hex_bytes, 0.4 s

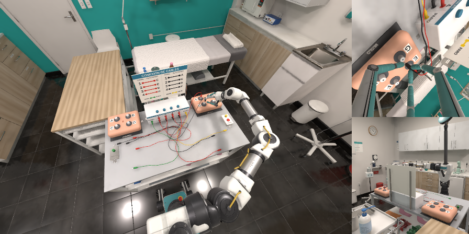R 276 815 723, -41 76 50, -45 -65 61, 17, tips 0 -26 199, 8 4 200, -8 5 200. Base. Camera 973, 0 84 55, 100 1 0

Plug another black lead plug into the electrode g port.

7FE7BC84A7F583E835FDC800800800800800800800800800800800800
